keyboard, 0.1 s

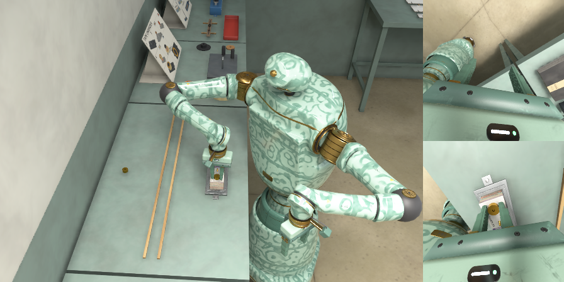R 33 1177 1212, 0 100 0, -98 0 17, 24. L 269 1089 814, 0 100 0, -80 0 -60, 73. Base. Camera 1251, 1 64 77, 100 -1 0

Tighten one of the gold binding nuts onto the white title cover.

R> e12 x24
